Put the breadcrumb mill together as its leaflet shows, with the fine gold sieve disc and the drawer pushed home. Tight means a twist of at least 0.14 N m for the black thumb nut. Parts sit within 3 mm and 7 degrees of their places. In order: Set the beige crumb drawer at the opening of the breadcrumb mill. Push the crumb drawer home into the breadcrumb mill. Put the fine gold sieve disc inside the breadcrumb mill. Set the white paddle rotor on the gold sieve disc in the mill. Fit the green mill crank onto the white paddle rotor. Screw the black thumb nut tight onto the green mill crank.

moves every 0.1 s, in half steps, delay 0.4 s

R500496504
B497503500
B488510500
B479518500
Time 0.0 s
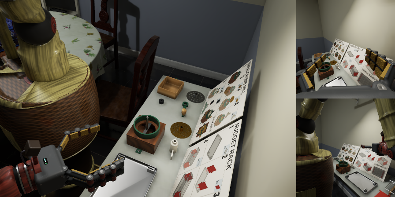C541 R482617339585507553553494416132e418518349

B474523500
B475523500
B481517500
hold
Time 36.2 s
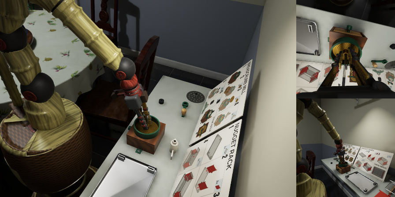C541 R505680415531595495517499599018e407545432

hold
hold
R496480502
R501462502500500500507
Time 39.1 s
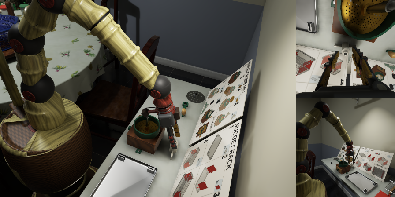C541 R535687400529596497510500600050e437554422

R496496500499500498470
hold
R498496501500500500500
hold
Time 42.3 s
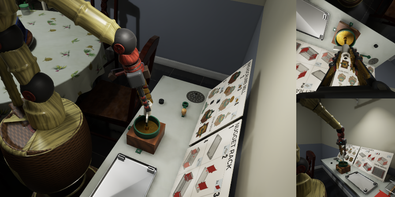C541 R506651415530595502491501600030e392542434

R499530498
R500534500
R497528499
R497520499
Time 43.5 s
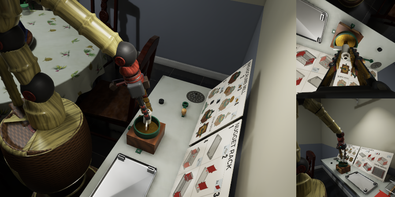C541 R506662414530595501491501600030e397543433

R498528501
R497538499
R497538499
R497530499
R497520499500500500517
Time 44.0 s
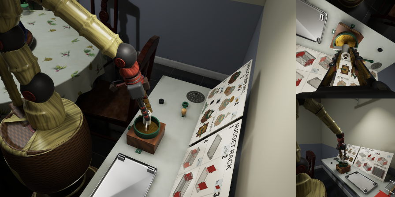C541 R506665414530595501491501600030e398543433

R497508499
hold
hold
hold
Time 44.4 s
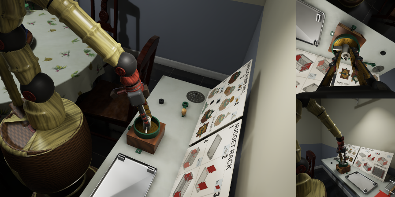C541 R506673414529596501491501600030e403545432

hold
hold
hold
hold
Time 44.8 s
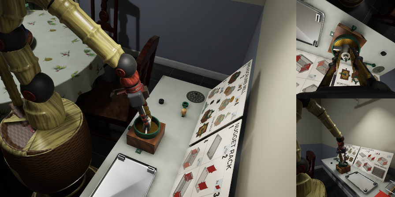C541 R506674414530596501491501600033e404545432

hold
R496480500
R496460500
R498442501500498500500
R499436503501494502505
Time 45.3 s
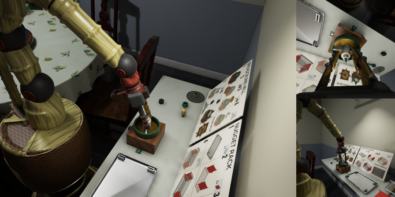C541 R506674414529596501491501600047e404545432

R507428510501486506500
R516434521498480510500
R537472542498478510500
R554518563498476510500
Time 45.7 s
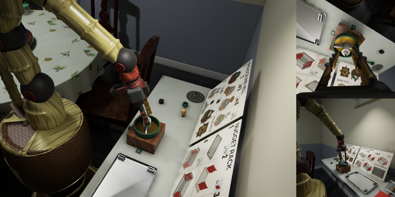C541 R506667414530596502490501600047e400544432

R563542572498478510500
R563544572500478509500
R560542571499478507500
R557540570499478507500
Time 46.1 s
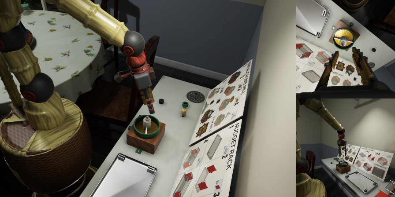C541 R510655419524597504478501597052e401543433

R558540572499478507500
R561542573498478505500
R561542573496478506500
R559542574496478506500
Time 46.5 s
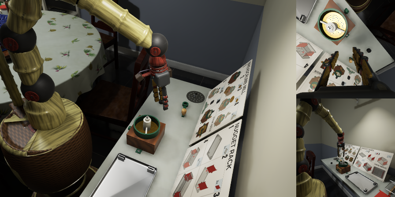C541 R524665435515599505462501592052e421546433

R558542572496480506500
R559542570495480504500
R556540569497480504500
R551536562497480504500
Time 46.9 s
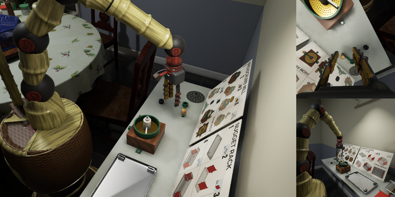C541 R538674450508600504447500585052e441554438

R541526549497484504500
R527518534498490501500
R512506516
hold
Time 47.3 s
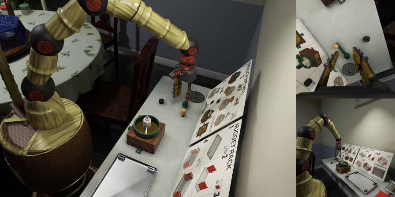C541 R551684465502600502435500576052e458565446

R497494499502500499500
R496498500
R498500501500500500497
R498512501
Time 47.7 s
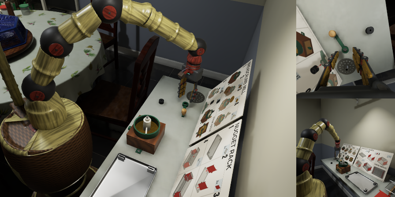C541 R558689473499600499429500570052e466572451

R499522498500500500494
R498532496
R499536498
R497532499
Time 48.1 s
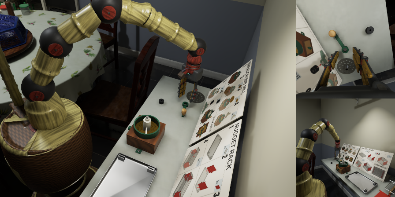C541 R558689473500600500429500570052e467572451

R496524500
R496510500
hold
R498496501
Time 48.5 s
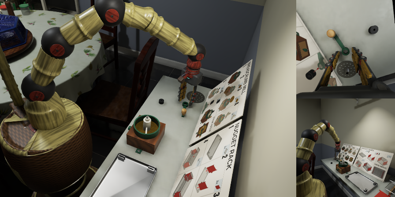C541 R559696473499600500429499570046e469575452

R498496501499500498472
hold
R497496499500500500500
hold
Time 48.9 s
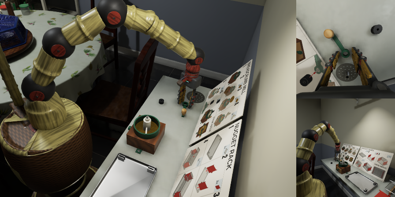C541 R559699473499600500429500570046e470576452

hold
hold
hold
hold
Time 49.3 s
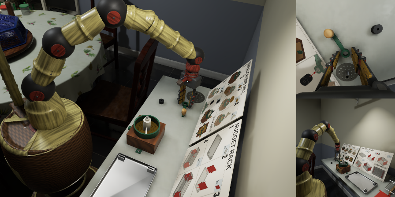C541 R559700473500600500429500570041e470576452

hold
hold
hold
hold
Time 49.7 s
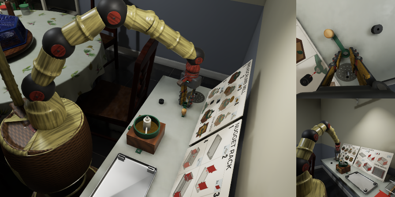C541 R559700473500600500429500570028e470576452

R496480500
R493462494
R479448479500498500500
R464446461500496500500
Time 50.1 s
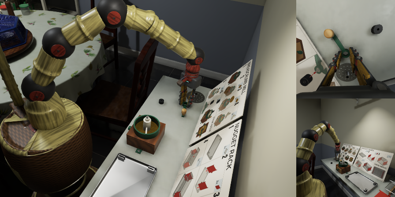C541 R559700473500600500429500570028e470576452

R450446446500496500500
R443444439498494501500
R441444435498494501500
R441444435499494503500
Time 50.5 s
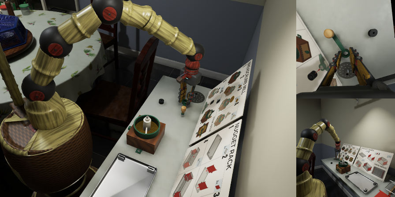C541 R556692470500600500428500569028e467572450

R441446435499494503500
R441446435499494503500
R439444436499494503500
R438444434496494502500
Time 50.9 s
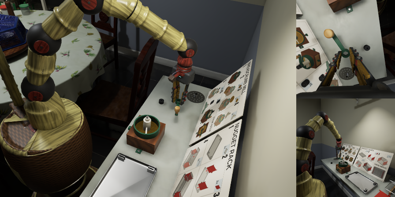C541 R544681457501600500425500566028e454562443

R440444433496494502500
R441446435499494503500
R440450433499494503500
R437458430498494501500
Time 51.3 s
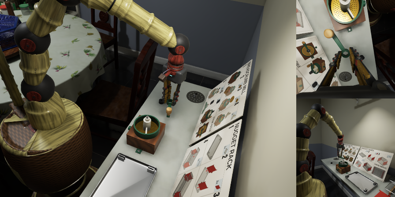C541 R532669443500600501422500563028e440553437

R437476430498494501500
R441496435496494502500
R454510449497494504500
R469512466
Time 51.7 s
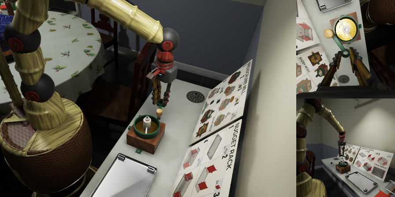C541 R519659428500600500420500559028e425547433

R483506483
hold
R496498500
hold
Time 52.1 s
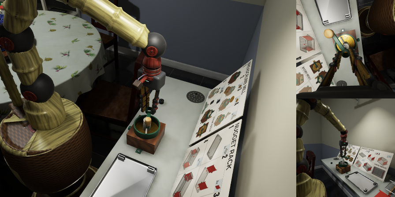C541 R508659416500600500417500556028e415545431

hold
hold
R496504500496500491500
R495512503491500485500
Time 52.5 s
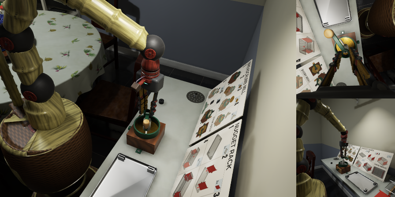C541 R507660415499600500417499556028e414545430

R493514503490500483500e473494508
R494514501491500485500e477494507
R496512500e488498503
R497510499e501502502
R501504497e508500498
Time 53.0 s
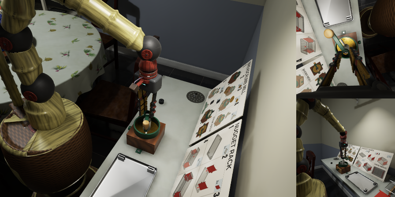C541 R507662415504600496417506556028e411544431

R503500496504500503500e514500498
R503502496506500508500e529504495
R501504497509500514500
R499500498507500510500
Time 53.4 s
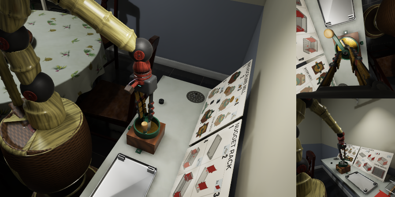C541 R506665415511599492418514555028e408544432

hold
hold
R497498499501500502500
R497504499503500505500
